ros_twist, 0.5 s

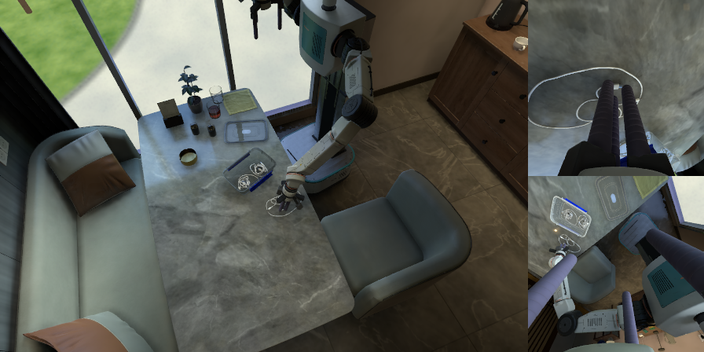R 426 38 1438, 0 0 -100, 0 -100 0, 116. L 633 510 779, 31 3 -95, 92 26 31, 16. Camera 1035 1133 2218, -25 -49 -84, -86 51 -5

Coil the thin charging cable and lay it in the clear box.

right_twist: {linear: {x: 0.000, y: 0.000, z: 0.000}, angular: {x: 0.00, y: 0.00, z: 0.00}}
right_gripper: {position: 0.116}
left_twist: {linear: {x: -0.010, y: 0.002, z: -0.008}, angular: {x: 0.09, y: -0.14, z: -0.52}}
left_gripper: {position: 0.011}
